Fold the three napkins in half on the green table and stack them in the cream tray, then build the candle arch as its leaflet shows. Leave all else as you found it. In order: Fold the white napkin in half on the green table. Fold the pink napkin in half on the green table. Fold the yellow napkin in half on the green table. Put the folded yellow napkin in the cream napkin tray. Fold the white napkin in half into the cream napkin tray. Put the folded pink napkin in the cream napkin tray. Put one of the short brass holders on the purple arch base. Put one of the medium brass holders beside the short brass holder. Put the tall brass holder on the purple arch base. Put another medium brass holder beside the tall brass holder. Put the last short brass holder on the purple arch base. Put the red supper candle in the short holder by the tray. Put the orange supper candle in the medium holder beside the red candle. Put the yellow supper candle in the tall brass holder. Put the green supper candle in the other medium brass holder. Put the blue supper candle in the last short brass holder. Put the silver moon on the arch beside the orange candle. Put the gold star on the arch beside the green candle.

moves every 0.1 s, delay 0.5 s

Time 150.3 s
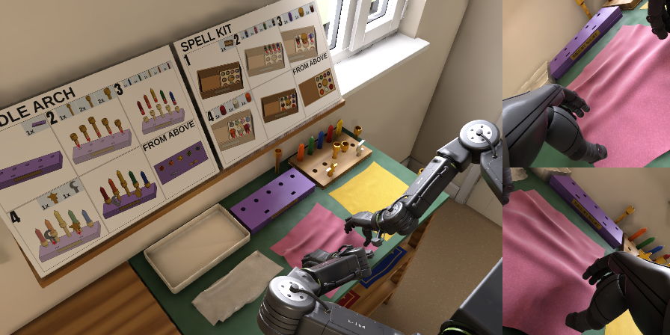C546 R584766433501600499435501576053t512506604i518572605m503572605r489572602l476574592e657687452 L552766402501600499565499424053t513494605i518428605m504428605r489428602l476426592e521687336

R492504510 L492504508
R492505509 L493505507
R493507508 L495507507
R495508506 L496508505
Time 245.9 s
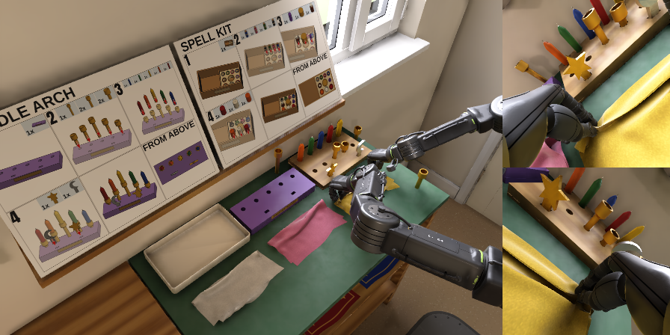C546 R613770505500600500435500576000t511536604i519541605m502542606r490539602l476539592e698697495 L579770476500600500565500424000t512466605i518458605m503459606r489462602l477460592e576697390

R504483496 L503483495501500502500
R505482496502499502500 L503482495501500502500
R505481497502499502500 L503481495502500502500
R504480497502500502500 L503480495503500502500e499488496
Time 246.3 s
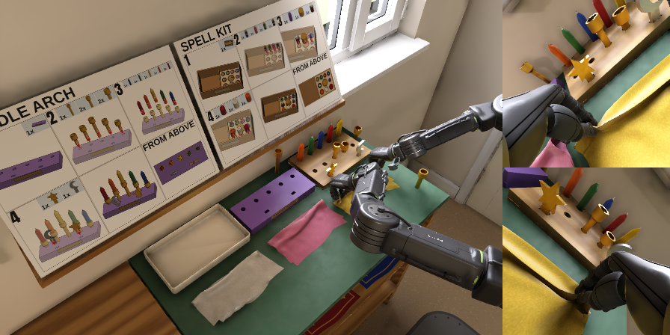C546 R614766504499600501435498576000t511536604i519541605m502542606r490539602l476539592e701695495 L580766475499600501565501424000t512466605i518458606m503460606r489462602l477460592e575695388

R503479497503500502500 L503479496503500502500e499487495
R503478497504500503500e504488500 L502478497504500503500
R503479497504500503500 L502478497504500504500
R503478498504500504500 L502478497504500504500
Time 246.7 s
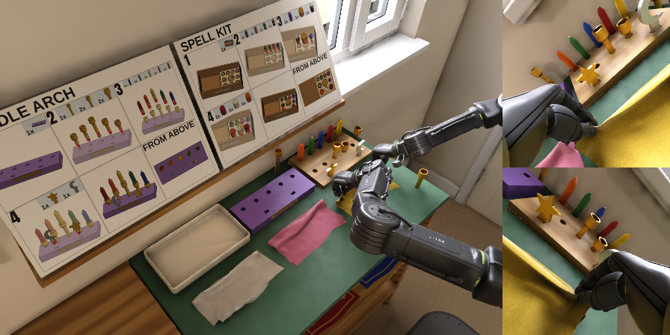C546 R615761503497600503435495576000t511536604i519541605m502542606r490539602l476539592e703692496 L581761474497600503565504424000t512466605i518458606m503460606r489462602l477460592e574692386

R502479498504500503500 L501478498504500504500m502514492
R502478498504500504500 L502479498504500503500
R502479498504500503500 L501480498504500503500
R502481498504500503500 L502480498504500503500
